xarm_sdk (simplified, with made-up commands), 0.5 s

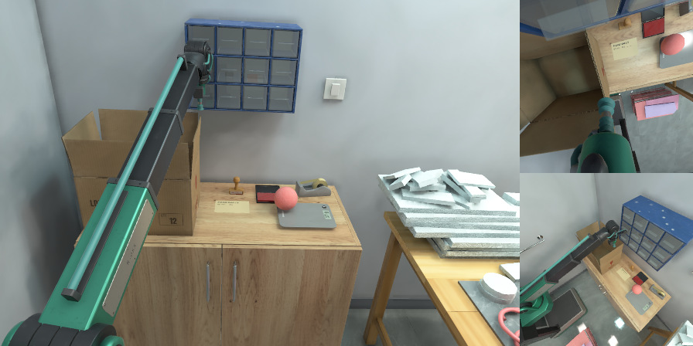R 847 -158 427, 10 -2 -99, 0 -100 2, 40. Camera -387 -285 825, 89 -7 -46, -5 -100 6
arm.set_servo_cartesian([846.5, -158.4, 426.5, 178.9, -5.8, 0.1])
arm.set_gripper_position(850)

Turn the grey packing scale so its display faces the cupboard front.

arm.set_servo_cartesian([843.1, -269.6, 370.5, 179.6, -1.5, 0.2])
